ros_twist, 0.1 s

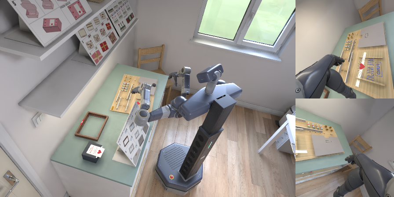R 486 -77 214, 0 0 -100, 100 0 0, 96, tips 15 -12 123, 21 106 124, 4 106 125, -13 107 122, -28 104 102. L 465 315 201, 0 0 -100, -100 0 0, 96, tips 15 12 123, 21 -106 124, 4 -106 125, -13 -107 122, -28 -104 102. Base. Camera -573 997 1422, 57 -43 -70, -52 -85 9

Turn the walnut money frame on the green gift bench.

right_twist: {linear: {x: 0.000, y: 0.000, z: 0.000}, angular: {x: 0.00, y: 0.00, z: 0.00}}
right_gripper: {position: 0.096}
right_thumb: {thumb_x: 0.000, thumb_y: 0.000, thumb_z: 0.000}
right_index: {index_x: 0.000, index_y: 0.000, index_z: 0.000}
right_middle: {middle_x: 0.000, middle_y: 0.000, middle_z: 0.000}
right_ring: {ring_x: 0.000, ring_y: 0.000, ring_z: 0.000}
right_little: {little_x: 0.000, little_y: 0.000, little_z: 0.000}
left_twist: {linear: {x: 0.000, y: 0.000, z: 0.000}, angular: {x: 0.00, y: 0.00, z: 0.00}}
left_gripper: {position: 0.096}
left_thumb: {thumb_x: 0.000, thumb_y: 0.000, thumb_z: 0.000}
left_index: {index_x: 0.000, index_y: 0.000, index_z: 0.000}
left_middle: {middle_x: 0.000, middle_y: 0.000, middle_z: 0.000}
left_ring: {ring_x: 0.000, ring_y: 0.000, ring_z: 0.000}
left_little: {little_x: 0.000, little_y: 0.000, little_z: 0.000}
cmd_vel: {linear: {x: -0.063, y: 0.247}, angular: {z: -0.46}}
